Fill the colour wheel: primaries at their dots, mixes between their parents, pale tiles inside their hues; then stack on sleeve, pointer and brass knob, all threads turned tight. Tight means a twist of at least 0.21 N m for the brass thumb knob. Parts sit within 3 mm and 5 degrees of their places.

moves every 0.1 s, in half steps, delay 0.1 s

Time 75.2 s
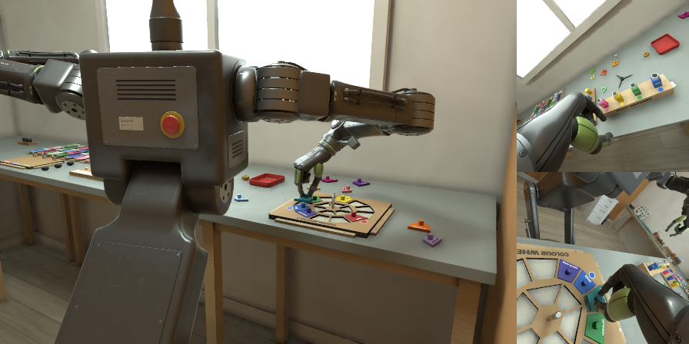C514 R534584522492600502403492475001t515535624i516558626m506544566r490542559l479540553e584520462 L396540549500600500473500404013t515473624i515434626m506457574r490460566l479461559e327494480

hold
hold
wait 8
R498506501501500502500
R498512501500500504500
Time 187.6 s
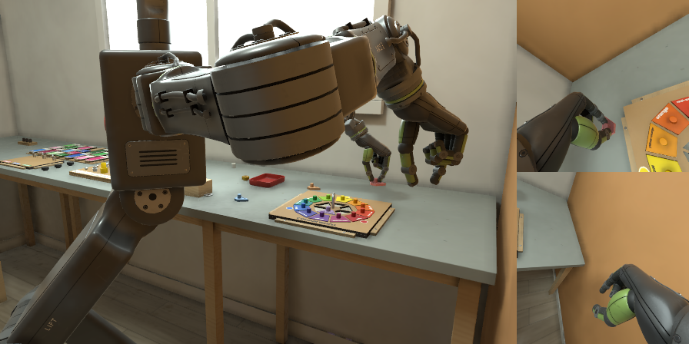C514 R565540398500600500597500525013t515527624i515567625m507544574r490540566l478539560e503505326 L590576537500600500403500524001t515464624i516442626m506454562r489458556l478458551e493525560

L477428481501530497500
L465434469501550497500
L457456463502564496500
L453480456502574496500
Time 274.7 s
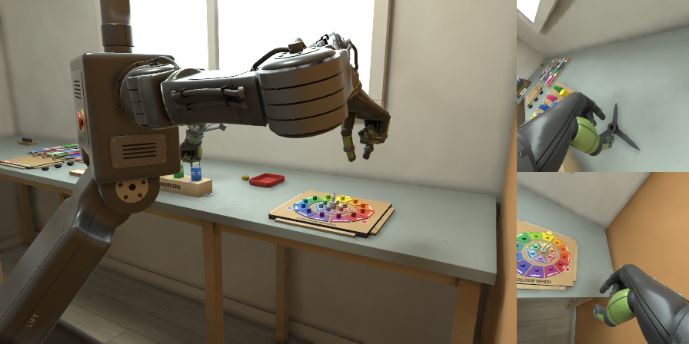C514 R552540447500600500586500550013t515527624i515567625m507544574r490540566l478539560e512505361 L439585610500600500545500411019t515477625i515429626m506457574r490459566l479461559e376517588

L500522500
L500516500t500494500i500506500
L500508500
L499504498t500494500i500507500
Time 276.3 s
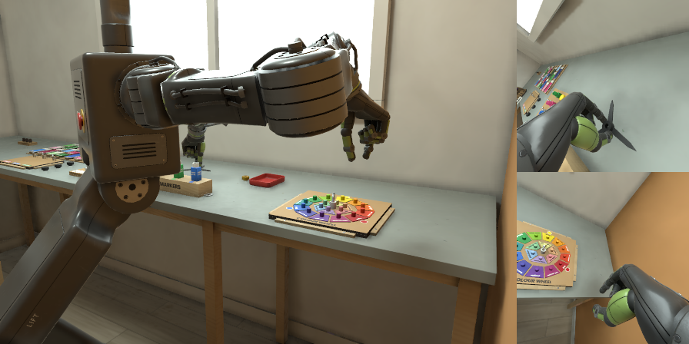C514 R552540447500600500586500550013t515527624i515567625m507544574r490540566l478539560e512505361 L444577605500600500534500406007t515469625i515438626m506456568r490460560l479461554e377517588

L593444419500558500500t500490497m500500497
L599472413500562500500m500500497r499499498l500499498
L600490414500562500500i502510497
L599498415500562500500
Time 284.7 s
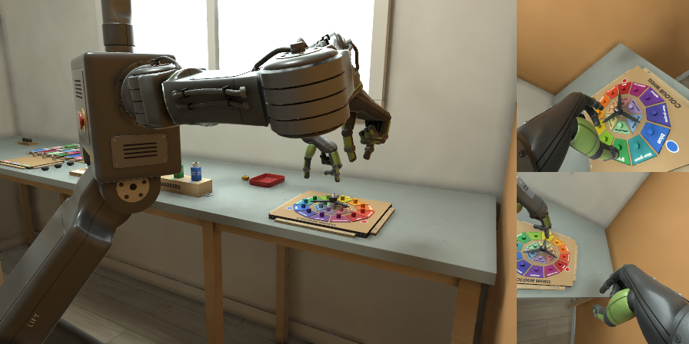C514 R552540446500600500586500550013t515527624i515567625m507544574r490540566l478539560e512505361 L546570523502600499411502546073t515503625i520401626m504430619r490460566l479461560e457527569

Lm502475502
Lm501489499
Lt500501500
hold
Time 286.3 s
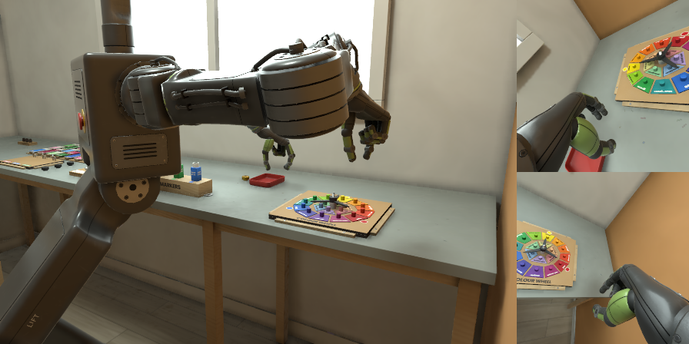C514 R552541446500600500586500550013t515527624i515567625m507544574r490540566l478539560e512506361 L514572563501600500402501478044t515484624i524425626m506425625r490460566l479461560e421526589

L445512568501466502500t500498500i500502500m500502500r500501500
L461510549500476500500t500492499i500504499m500503499r500500498l500500498
L475506532500484500500t500499500i500500499m500500499r500499500l500499500
L486504515501492502500t500499500i500498500m500498500l500500501
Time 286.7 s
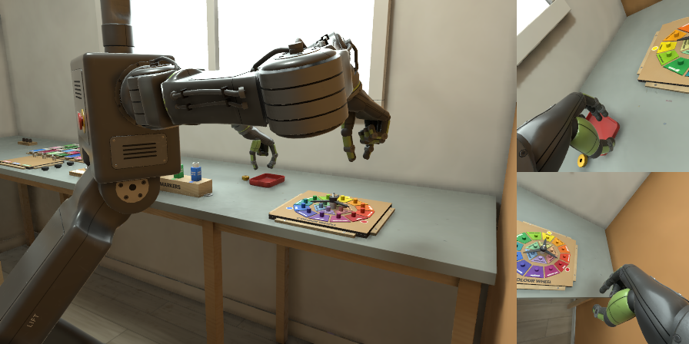C514 R552540447500600500586500550013t515527624i515567625m507544574r490540566l478539560e512506361 L503574577501600500410501456037t515480624i524428625m506428625r490460565l479461559e408526591

L493502504r500500501l500500501
L497500499500500500500
L497498499
hold
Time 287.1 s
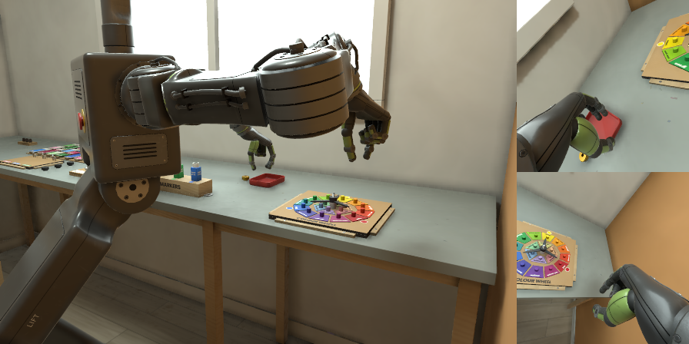C514 R552540447500600500586500550013t515527624i515567625m507544574r490540566l478539560e512506361 L502575578501600500411501454041t515481624i524426625m506426625r490460566l479461560e407526591

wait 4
L501498497
hold
hold
L498498501
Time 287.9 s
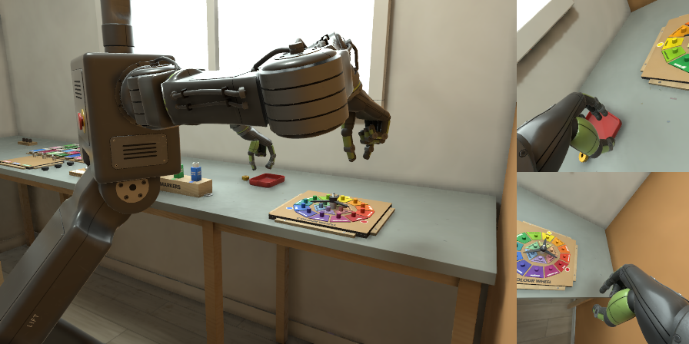C514 R552540447500600500586500550013t515527624i515567625m507544574r490540566l478539560e512506361 L502575578501600500411501454041t515481624i524426625m506426625r490460566l479461560e407526591

hold
B502497500
B508487500
B516473499
B522462499
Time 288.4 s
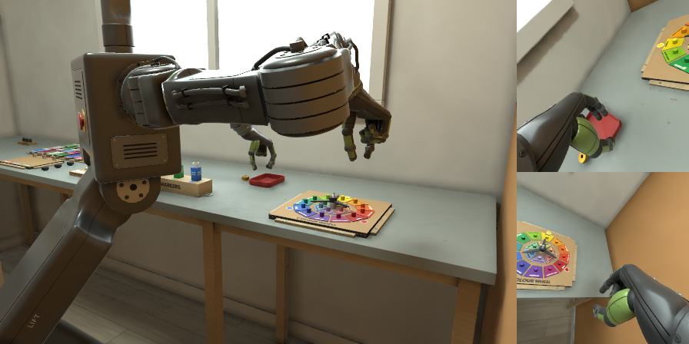C514 R553540446501600499586500550013t515527624i515567625m507544574r490540566l478539560e514506360 L504575578501600500411501454041t515481624i524426625m506426625r490460566l479461560e409526590

B525459499
B522463499
B516474500
hold
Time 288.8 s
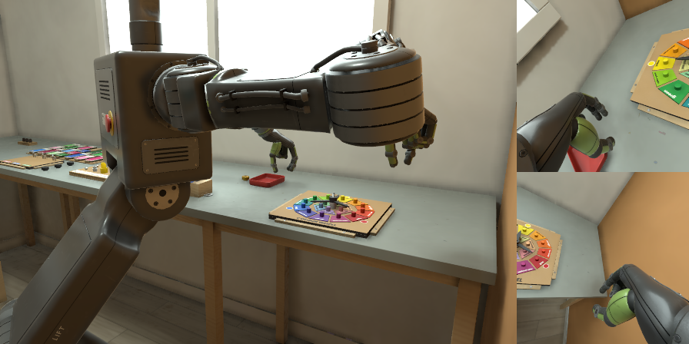C514 R572541435499600500587500550013t515527624i515567625m507544574r490540566l478539560e530506350 L523575566500600501411501455040t515481624i524426625m506426625r490460566l479461560e426526580

hold
hold
hold
hold
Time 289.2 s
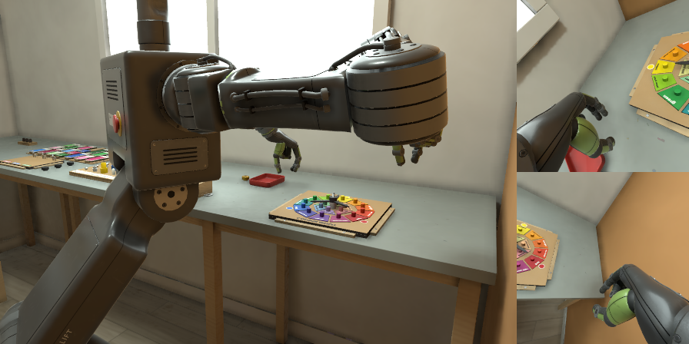C514 R572540435501600499586500550013t515527624i515567625m507544574r490540566l478539560e533505349 L523575567501600500411501454040t515481624i524426625m506425625r490460566l479461560e427525579

hold
hold
hold
hold
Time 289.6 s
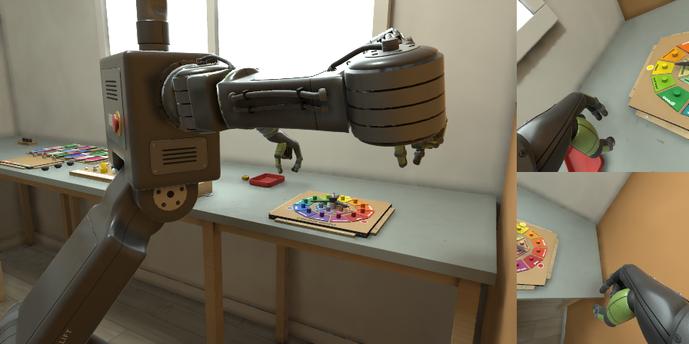C514 R574541434500600500587500550013t515527624i515567625m507544574r490540566l478539560e533506349 L525575566500600500411501454040t515481624i524426625m506425625r490460566l479461560e429526579

hold
L488498512500494500500
L475498524500484500500
L452498548500472500500
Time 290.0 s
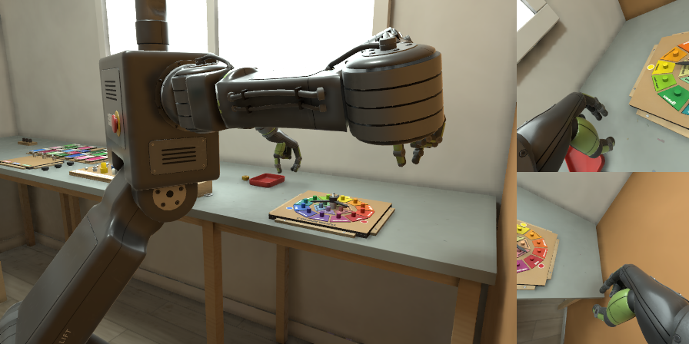C514 R573540434500600500587500550013t515527624i515567625m507544574r490540566l478539560e533506349 L523575567501600501412501453040t515481624i524426625m506425625r490460566l479461560e428525579

L430500570500460500500
L417502587500450500500
L411508593498448501500
L413516592498448501500
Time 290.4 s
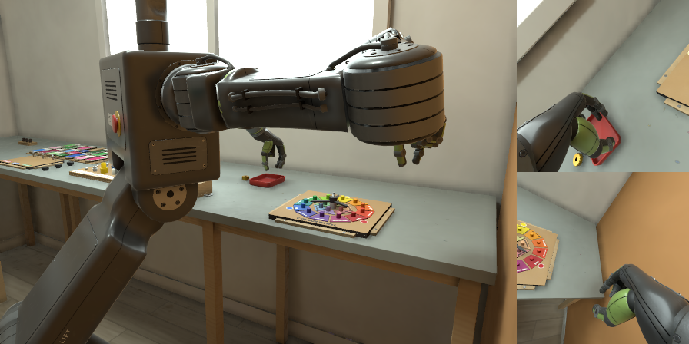C514 R573540434500600500587500550013t515527624i515567625m507544574r490540566l478539560e533506349 L510575581501600501428501430040t515481624i524426625m506425625r490460566l479461560e416523579

L419522583500452500500
L432524569500458500500
L445524556501466502500
L461518540501476502500
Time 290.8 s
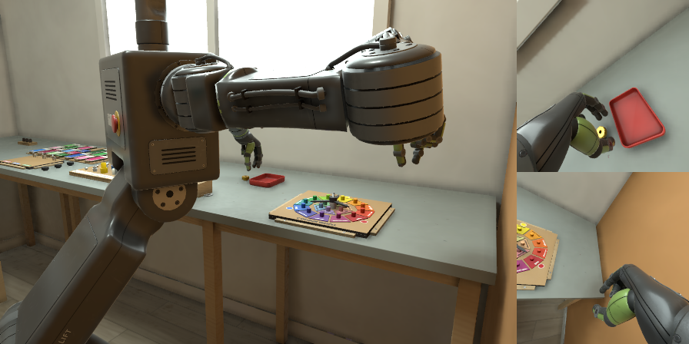C514 R573540435500600500587500550013t515527624i515567625m507544574r490540566l478539560e533506349 L493580599501600500457500410040t515481624i524426625m506425625r490460566l479461560e405520578

L475512524500486500500
L488508512500494500500
L495504503
hold
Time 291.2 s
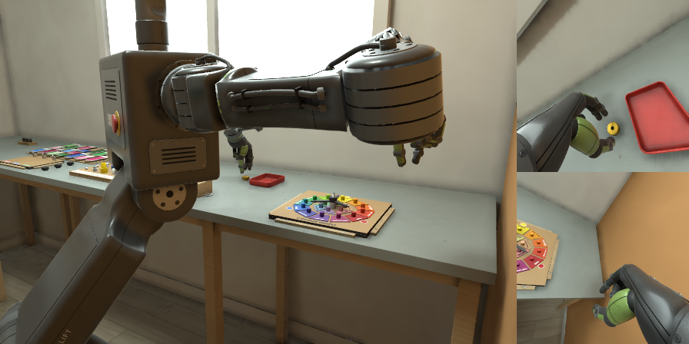C514 R573540435500600500587500550013t515527624i515567625m507544574r490540566l478539560e533506349 L487583605500600500469500405040t515481624i524426625m506425625r490460566l479461560e403520577

hold
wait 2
L499496498500498500500
hold
L499498498500500500500
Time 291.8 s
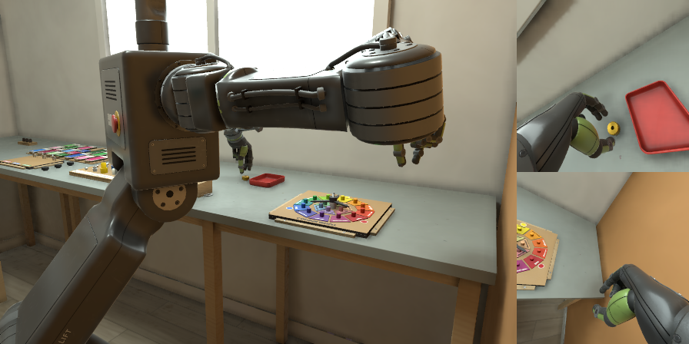C514 R573540435500600500587500550013t515527624i515567625m507544574r490540566l478539560e533506349 L486584605500600500469500405040t515481624i524426625m506425625r490460566l479461560e403520577

hold
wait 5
L502508499
L503520498
L502528496e508504502
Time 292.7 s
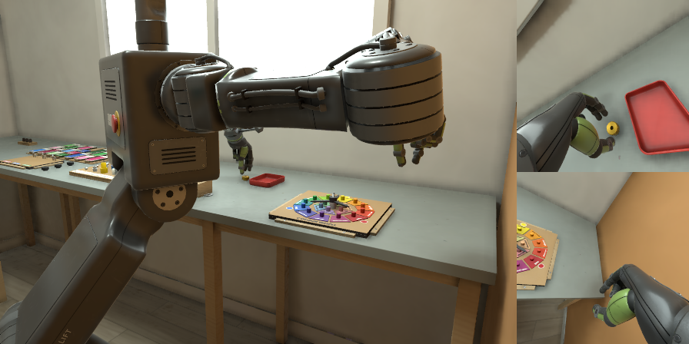C514 R573540435500600500587500550013t515527624i515567625m507544574r490540566l478539560e533506349 L487585605500600500469500405040t515481624i524426625m506425625r490460566l479461560e403520577

L499528498t500495500i500505500m500505500
L500518500
L499510498t500495500i500505500m500505500
L499504498t500496500i500505500m500505500
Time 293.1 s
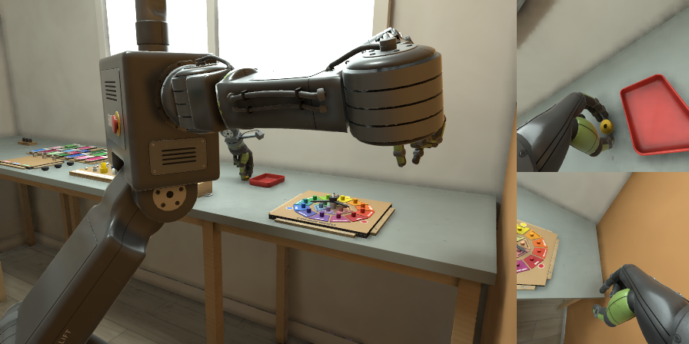C514 R573540435500600500587500550013t515527624i515567625m507544574r490540566l478539560e533506349 L487590605500600500469500405032t515477624i524430625m506430625r490460566l479461560e405521578

Lt500496500i500505500m500505500
Lt500496500i500505500m500505500
Lt500496500i500505500m500505500
Lt500499500i500501500m500501500
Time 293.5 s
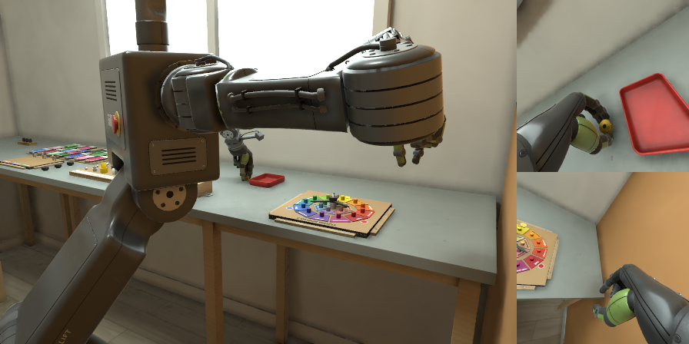C514 R573540435500600500587500550013t515527624i515567625m507544574r490540566l478539560e533506349 L487591605500600500469500405023t515473625i524435626m506435625r490460566l479461560e405522578

Lt500494499i499502499m500501499r500500499l500500499
L499494498t501490497i499503498m500503498r500500497l501500497
L503470493500502500500
L510440482502508499500t501491498i499506499m500505499r500500497l501499497
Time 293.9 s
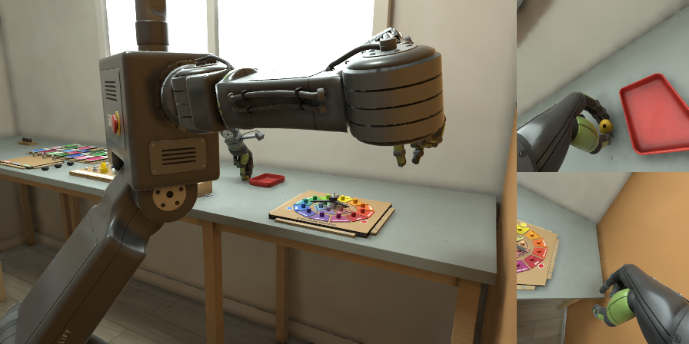C514 R573540435500600500587500550013t515527624i515567625m507544574r490540566l478539560e533506349 L487590605500600500469500405022t515472624i524435625m506435625r490460564l479461558e405522578

L529418455502518499500r500500497
L546410428500528500500r500500497l500500498
L563430406498536501500r500500497l500500498
L573458396500542500500
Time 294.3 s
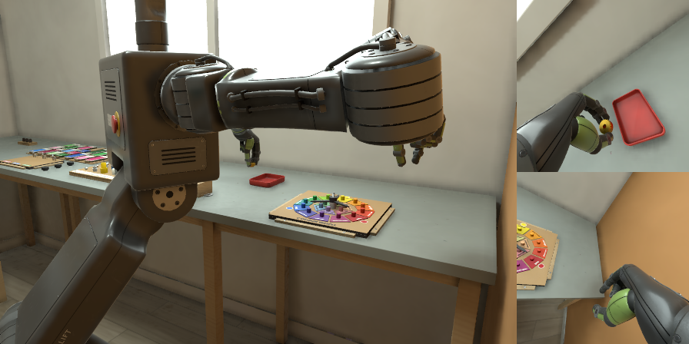C514 R573540435500600500587500550013t515527624i515567625m507544574r490540566l478539560e533506349 L495573594501600500455500411021t515472624i524436626m506436626r491460560l479460555e406519578

L578482388500546500500i500505499m500504498r500499497l500499498e565516508
L578494388500546500500e573518505
L575498388500544500500e582520500
L573498389500544500500r499499499l500499498
